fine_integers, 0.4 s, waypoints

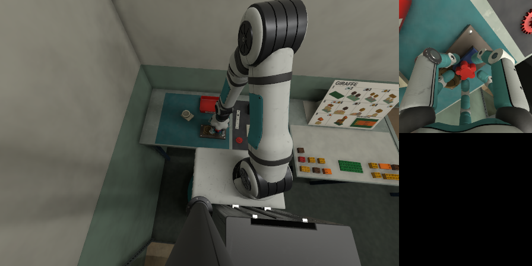R 374 101 845, 0 0 -100, -98 20 0, 46, tips 0 -30 146, 29 -10 146, 18 25 146, -19 25 146, -29 -10 146. Base. Camera -1 192 1689, 37 2 -93, 7 -100 0
37449,10110,84521,19887,-24309,31,4577,0,-3012,14579,2940,-981,14587,1841,2512,14597,-1887,2508,14598,-2880,-997,14598,0,0,0

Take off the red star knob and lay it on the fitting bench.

37450,10082,84548,8038,-30340,34,4715,0,-3056,14591,3001,-951,14628,1902,2532,14612,-1826,2510,14679,-2936,-1026,14611,-4,-2,0
